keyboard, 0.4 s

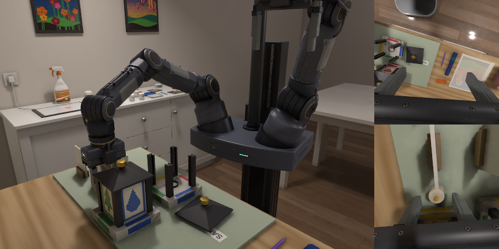R -236 413 723, 0 100 0, 74 0 67, 55. L 207 31 638, 0 100 0, 80 0 -60, 110. Base. Camera 479, 0 31 95, 100 1 0

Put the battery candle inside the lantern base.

R> f23 x28
